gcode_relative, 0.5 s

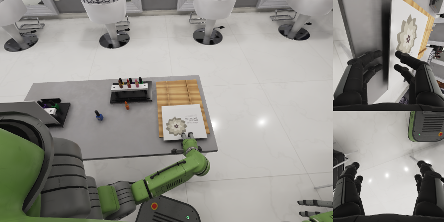R 269 -527 149, 0 0 -100, -1 100 0, 126, tips 18 -74 147, 18 74 147, -18 74 147, -18 -74 147. L 464 16 32, 65 25 -71, 67 25 70, 28, tips 18 22 147, 18 -22 146, -18 -22 147, -18 22 147. Base. Head 16 56. Camera 100 18 837, 53 16 -83, 28 -96 0

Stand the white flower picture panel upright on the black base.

T2 G91 G1 X26.5 Y10.3 Z0.4 A-0.3 B-0.2 C-0.7 S28.2
